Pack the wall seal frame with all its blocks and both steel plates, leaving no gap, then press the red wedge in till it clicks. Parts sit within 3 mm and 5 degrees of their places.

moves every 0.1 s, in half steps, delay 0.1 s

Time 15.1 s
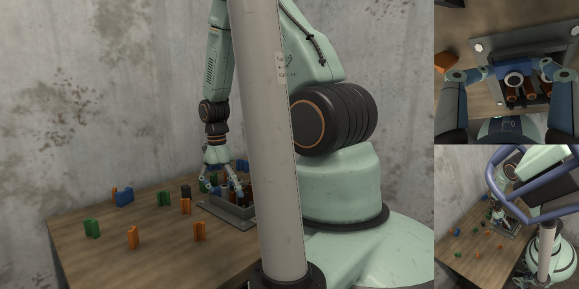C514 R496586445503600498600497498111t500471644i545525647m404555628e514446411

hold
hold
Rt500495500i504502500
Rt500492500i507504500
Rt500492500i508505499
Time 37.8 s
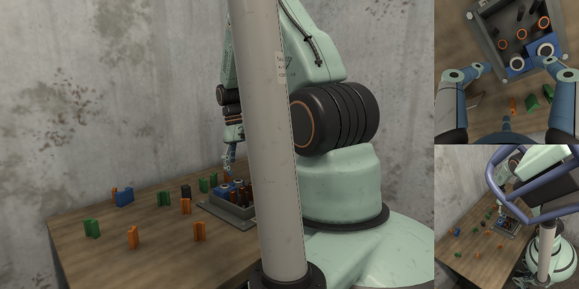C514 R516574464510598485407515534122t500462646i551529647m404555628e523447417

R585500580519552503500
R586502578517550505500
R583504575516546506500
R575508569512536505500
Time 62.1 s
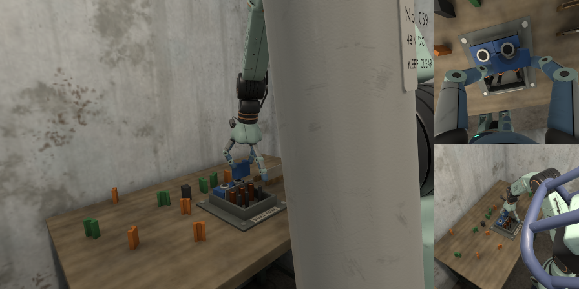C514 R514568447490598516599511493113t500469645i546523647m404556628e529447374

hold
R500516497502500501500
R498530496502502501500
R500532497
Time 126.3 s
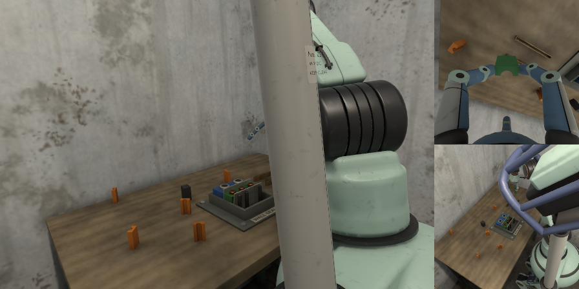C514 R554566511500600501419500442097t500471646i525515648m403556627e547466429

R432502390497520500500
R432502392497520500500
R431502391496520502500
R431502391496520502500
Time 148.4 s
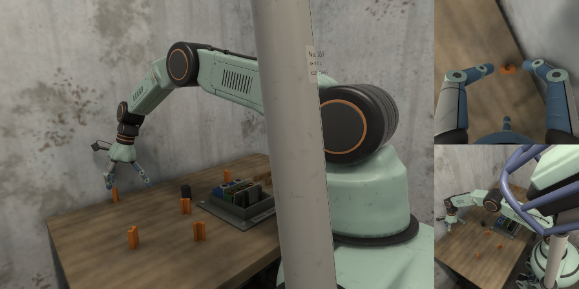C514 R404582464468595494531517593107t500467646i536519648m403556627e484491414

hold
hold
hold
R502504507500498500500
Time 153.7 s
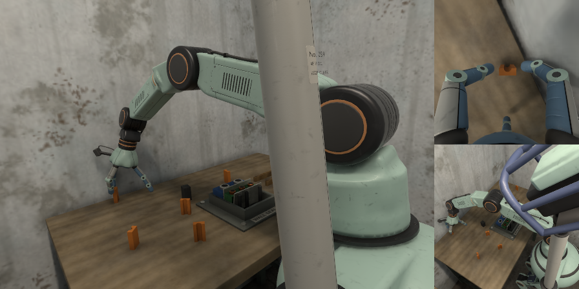C514 R404587464468594495530516594106t500467646i533517646m403556627e484494415

Ri505506500
Ri505506500
Ri505506500
hold
Rt500501500
Ri504505499
Ri504504499
Ri504503499
R499494507
R499484507i505504500
R499470507i506504500
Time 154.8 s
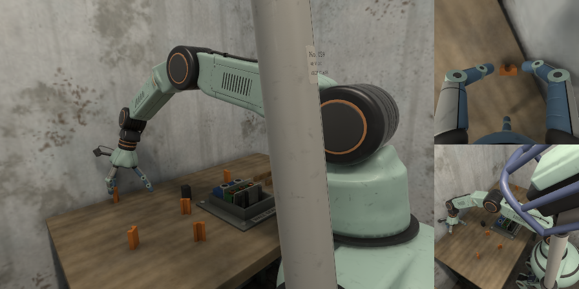C514 R404587464468595494530516594106t500467646i533518646m403556627e484494415

R499460507i508503501
R499464507i509502501
R498474506
R498484506i508501500
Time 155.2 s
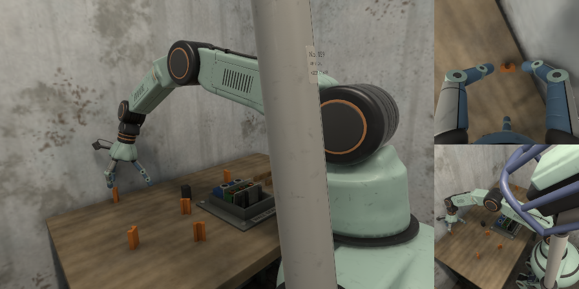C514 R404582464468595494531517594106t500467646i533518647m403556627e485491414

Ri506501499
Ri504501498
Ri503502498
R498498506i503503499
R498504506i504505500
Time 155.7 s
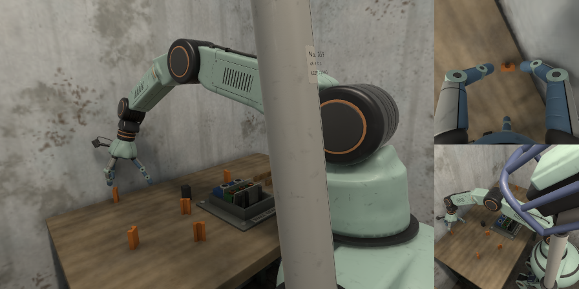C514 R404580464468595494531517594104t500467646i532516646m403556627e485490414

R498514506i505506500
R499528507i506508501
R499540507i506509501
R498536509t500499500i506508501
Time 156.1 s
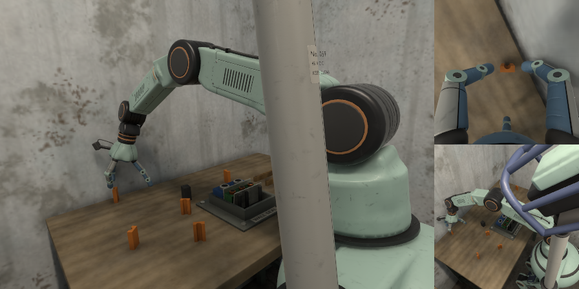C514 R404583464467594495531516594106t500467646i534518646m403556627e485491414

R498528509i506507501
R499520507i506505500
Ri505503499
R498510506t500501500i504502499
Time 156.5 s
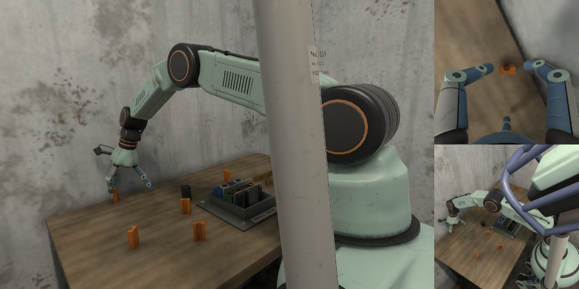C514 R404587464466594496531515594108t500466646i536520647m403556627e484492415

Ri502501499
Rt500508500i503504499
Ri501503500
Rt500508499
hold
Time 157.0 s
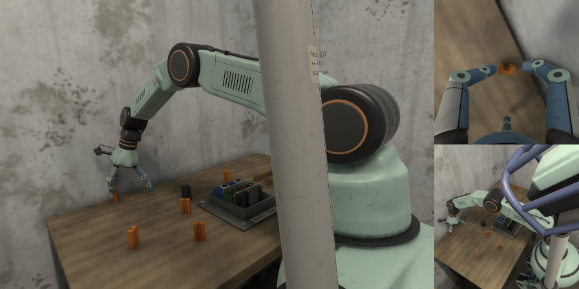C514 R404587464466594496531515594102t500473646i534518647m403556627e485492415

R498508506t500502500i502502500
hold
Rt500500501
Rt500499501
R498508506495498496500
Ri501502500
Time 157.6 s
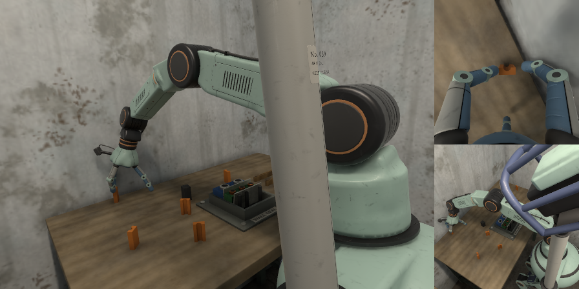C514 R404587465466594496531515594100t500476647i533518647m403556627e484492415

hold
Ri502502500
hold
Ri501503500
Ri500502500
hold
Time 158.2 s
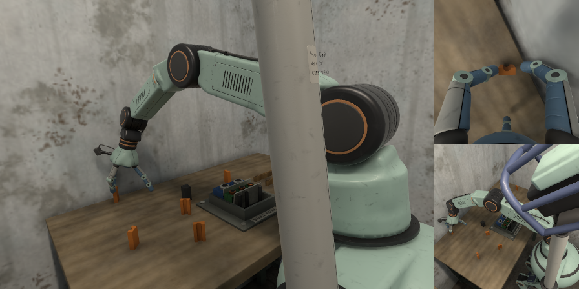C514 R404587465466594496531515594099t500475647i532517647m403556627e484492415

hold
Ri502502500
hold
Ri501501500
hold
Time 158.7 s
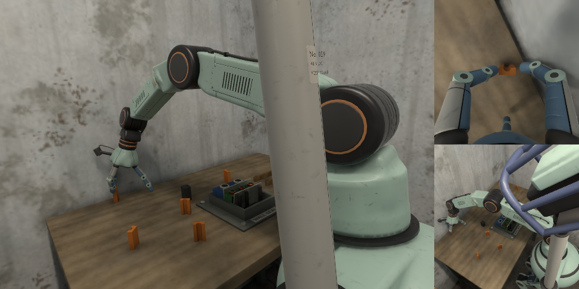C514 R404587465467594496531515594098t500475647i530516647m403556627e484493415

hold
hold
Ri500501500
hold
hold
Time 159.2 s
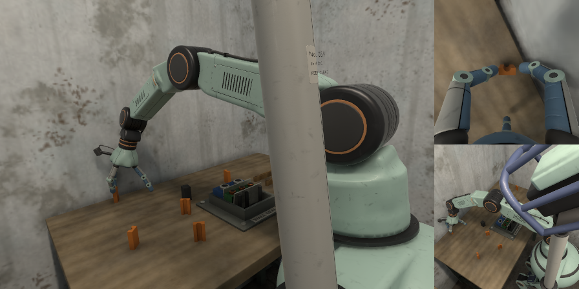C514 R404587465467594495531515594097t500475647i529515647m403556627e484493415

hold
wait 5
Rt500493499i501502500
hold
Rt500494500
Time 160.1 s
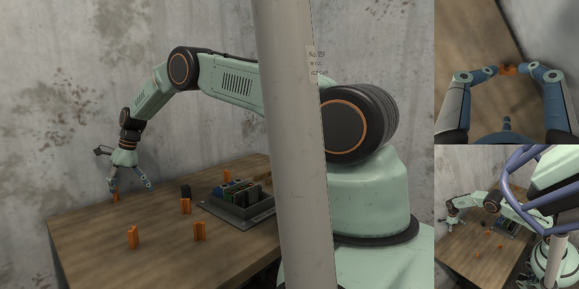C514 R404587465467594495531516594097t500474647i528515647m403556627e484494415

hold
hold
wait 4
R502500501503498497500
R502494501510498498500
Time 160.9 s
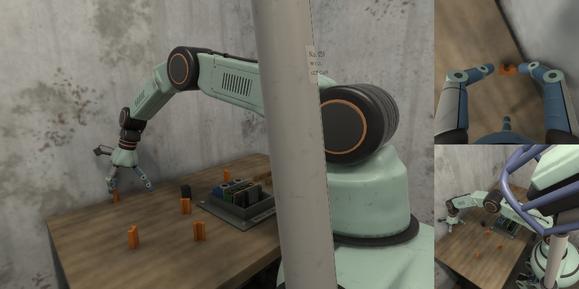C514 R404587465467594495531516594101t500468647i528515647m403556627e484494415

R502486501518500500500
R506480500524500500500
R506482500521498500500
R503488500516498500500
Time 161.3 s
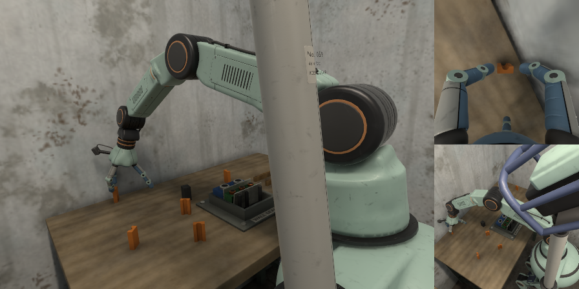C514 R405585466467594507530503595102t500468647i529517647m403556627e485486412

R501494498
hold
hold
hold
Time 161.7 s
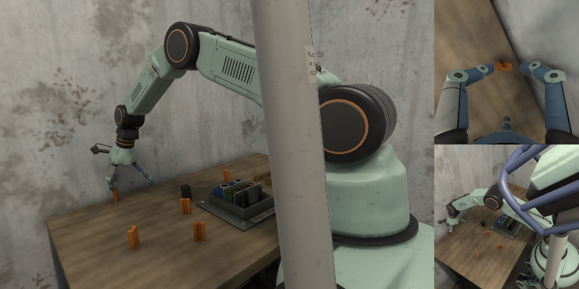C514 R405583465467593513529497596103t500468647i529517647m403556627e485482410

R500506500
R500514500502502501500
R500522500
R501526498503502500500
R501524498503504500500
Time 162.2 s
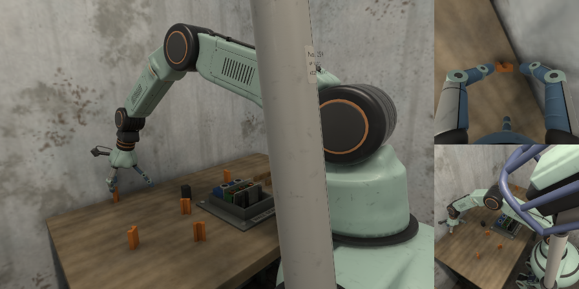C514 R405585465466593514530497595103t500468647i529517647m403556627e485483410

R501518498502502501500
R500510500
hold
hold
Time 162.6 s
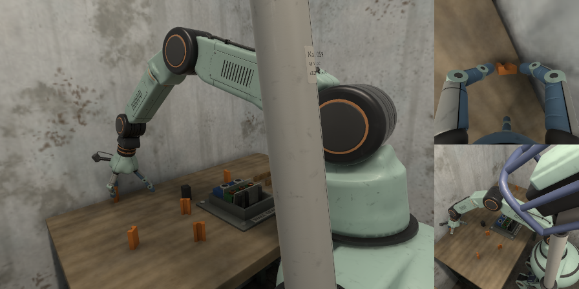C514 R405589465466593516532495595103t500468647i529517647m403556627e484485410

hold
Rt500508500i497498501
hold
Rt500506500i496498501
Ri495497500
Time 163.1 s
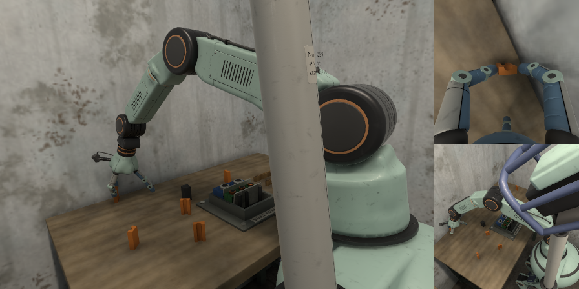C514 R405589465466593516532495595096t500475647i527516647m403556627e484485410

Ri495497500
Ri494497499
Ri494496499
Rt500501499i494496498
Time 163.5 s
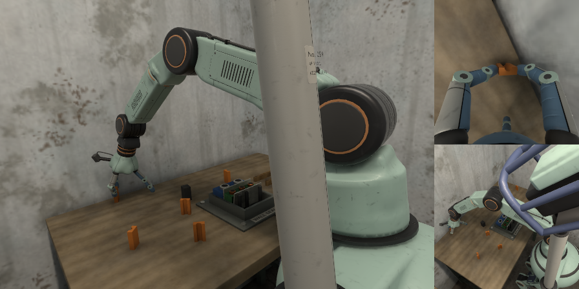C514 R405589465466593516532495595093t500475647i522513648m403556627e484485410

Rt500502498i494495498
Rt500504498i494494498
Rt500506497
Rt500507497i495493497
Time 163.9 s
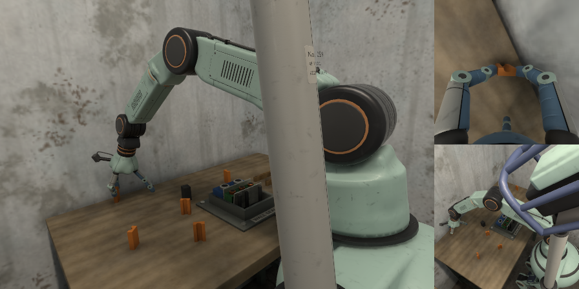C514 R405589465466593516532495595091t500474646i519512647m403556627e484485410

Rt500509498i495492497
R504490498
R514482493500498500500
R531486482500492500500
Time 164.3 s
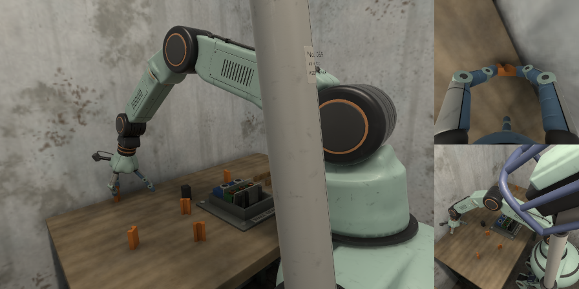C514 R405589465466593516531495595090t500475647i519512647m403556627e484484410

R545498476501486498500
R537508479501488498500
R519516487
R507516495498498499500
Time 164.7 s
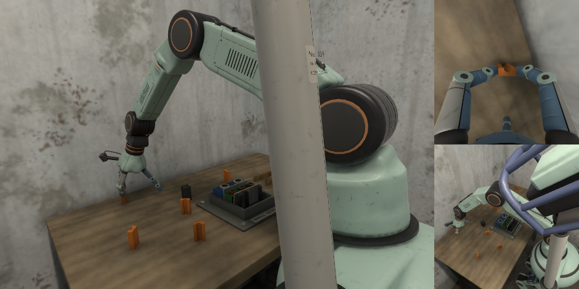C514 R413588461465593514524494597090t500476647i519512647m403556627e488477409

R501512498
R500506500
Rt500499500i498497499
Rt500498500i496495498
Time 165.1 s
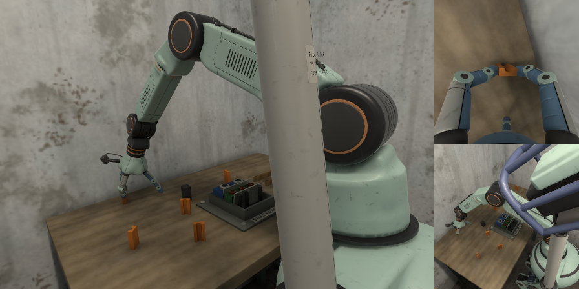C514 R414590461465593513523495597090t500476647i520513647m403556627e488477409

Rt500498500i495493497
Rt500493499i504500499
Ri504501499
Rt500495498i504503499
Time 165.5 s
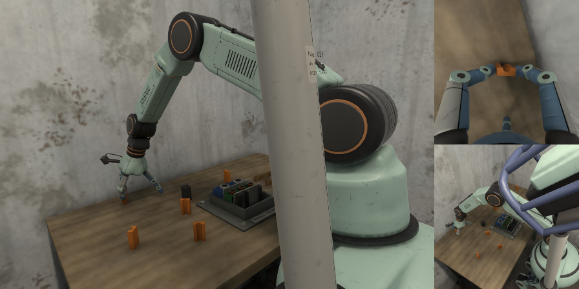C514 R414590461465593513523495597094t500470646i520511646m403556627e488477409

Rt500496500i505504501
Rt500499501i505504501
Rt500501501
hold
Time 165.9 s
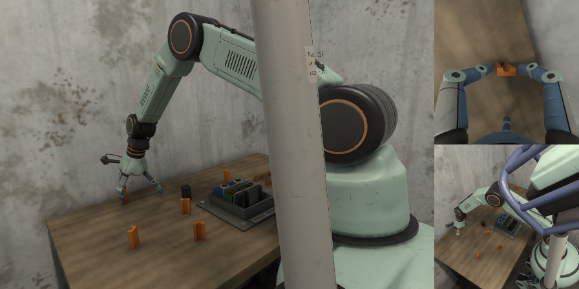C514 R414590461466593513523495597101t500466646i526515647m403556627e488478409

hold
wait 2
R500490500
R500480500
R500468500500500497500
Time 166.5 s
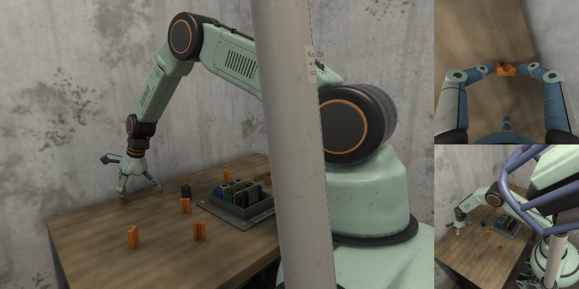C514 R414589461466593513523495597101t500468646i527516647m403556627e488477409

R498464499497502492500
R496470499492506485500
R494480500489508479500
R496486502487508475500
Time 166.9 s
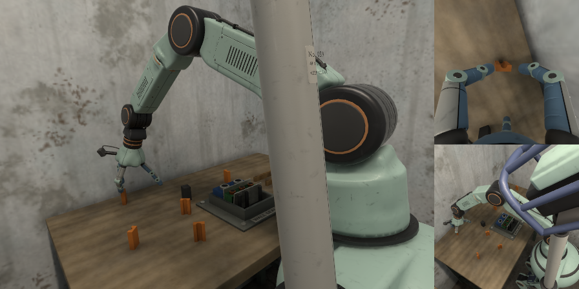C514 R413583460471595511525496597101t500468646i527516647m403556627e488475408

R497488500487508475500
R496490499490510475500
R496492499491508476500
R497494500492506482500
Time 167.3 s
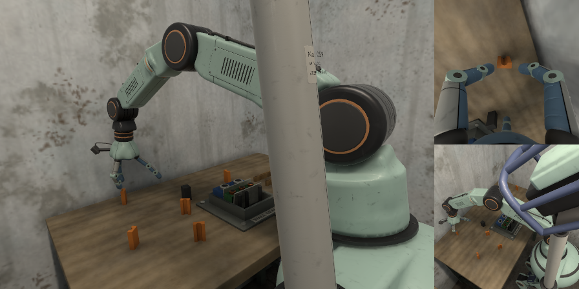C514 R413580460490599504531499595101t500468646i527516647m403556627e483484409

R499496502495504488500
R500498500
hold
hold
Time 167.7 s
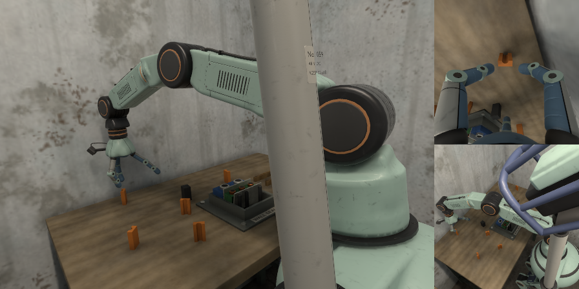C514 R413579460500600500534500594101t500468646i527516647m403556627e480492409

hold
R500508500
R498518499
R498528499498502499500
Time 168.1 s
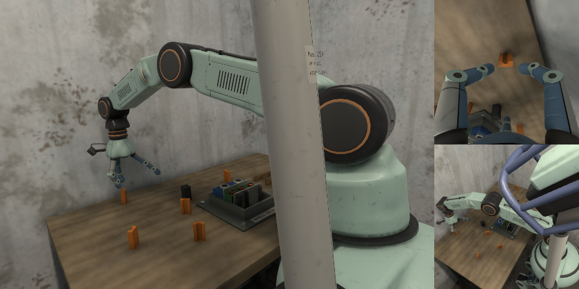C514 R413580460500600501534500594101t500468646i527516647m403556627e480492409

R500532497
R501530498
R501522498
R500510500
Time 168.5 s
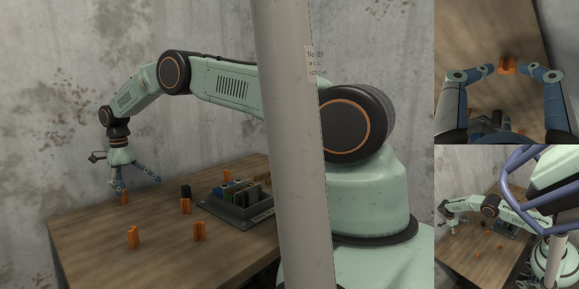C514 R413586459501600500535500594101t500468646i527516647m403556627e479496410

hold
hold
Rt500507501i496497501
Ri497498501
Rt500506500i496498501
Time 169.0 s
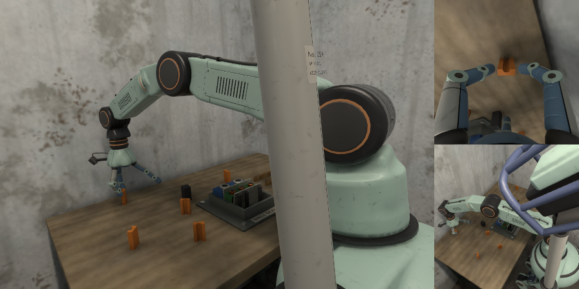C514 R413587459500600500535500594098t500471647i526515647m403556627e479496410

Ri495497500
Ri495497499
Ri494496499
Rt500501500i494496499
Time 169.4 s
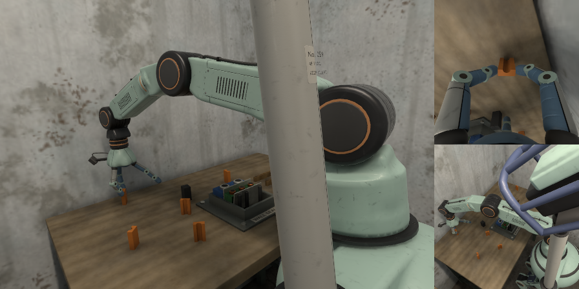C514 R413587459500600500535500594093t500475647i522513648m403556627e479496410

Rt500503499
Rt500504498i494495498
Rt500506498i494494497
Rt500507498i494493496
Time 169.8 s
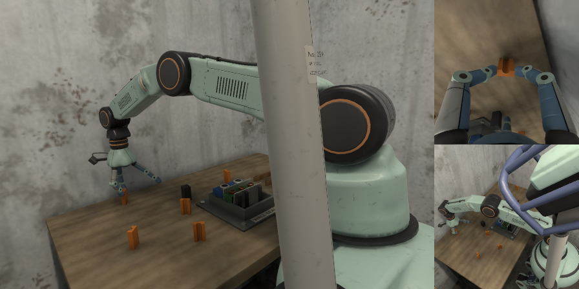C514 R413587460500600500535500594090t500475647i518512648m403556627e479496410

Rt500507498i494492496
R500498500
R500486500
R500470500
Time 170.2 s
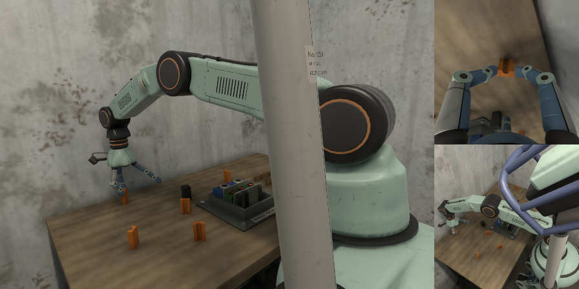C514 R413587460500600500535500594090t500475647i518512647m403556627e479496410

R500452500
R500442500
R500436500
R498438499
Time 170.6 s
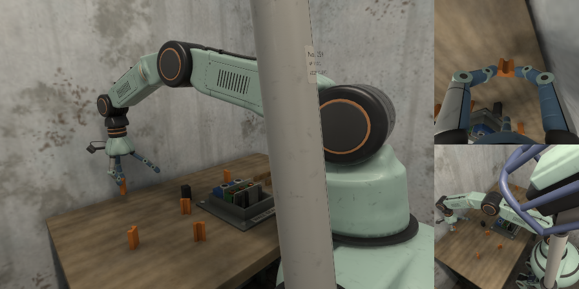C514 R413576460500600500535500594090t500475647i518512647m403556627e480491409

R498448499
R500464500
R500482500
R500494500
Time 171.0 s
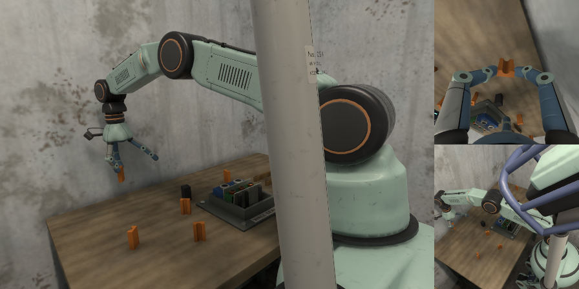C514 R413566459500600500535500594090t500475647i518512647m403556627e481487408

hold
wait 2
B499497500
B498493500
B497487500
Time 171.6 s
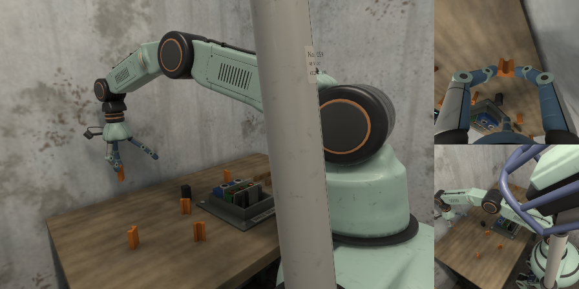C514 R413565459500600500535500594090t500475647i518512647m403556627e482487408

B497481500
B496477500
B495473500
B494470500
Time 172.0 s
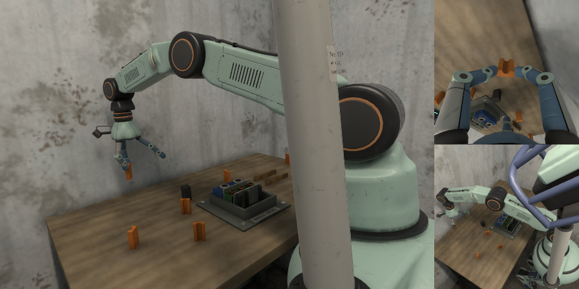C514 R420565463500600500535500594090t500475647i518512647m403556627e488487412

B493467500
R502500501 B493465499
B493464499
B493464500
